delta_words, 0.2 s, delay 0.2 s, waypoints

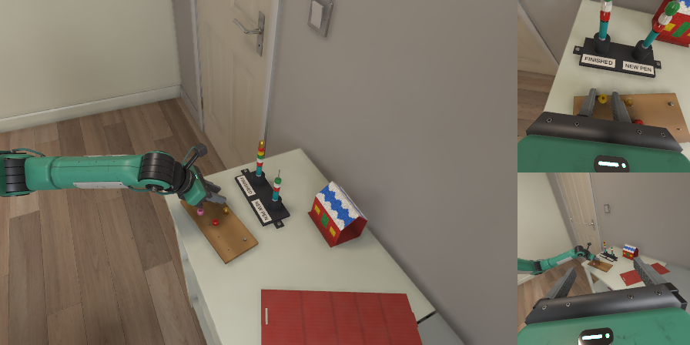R -111 355 -3, 24 17 96, 97 -4 -24, 110. L -62 703 590, 63 72 30, 44 0 -90, 30. Base. Camera 737, 5 72 69, 100 -7 0

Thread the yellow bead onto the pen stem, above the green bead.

R right 0 tipaway 0 L right 1 down 6 tipaway 0 B500499500
